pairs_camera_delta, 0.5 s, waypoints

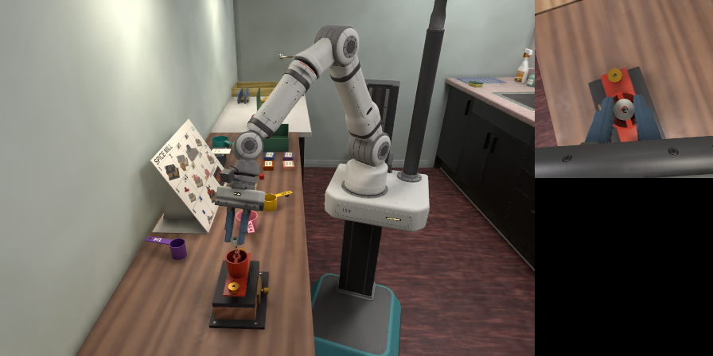R -78 145 838, -13 99 -6, -96 -11 27, 22. Base. Camera 704, -2 -89 -45

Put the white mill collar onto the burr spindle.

position x=+1 y=+24 z=+12 grip=-6 | base forward=+0 left=+0 turn_left=+0.0
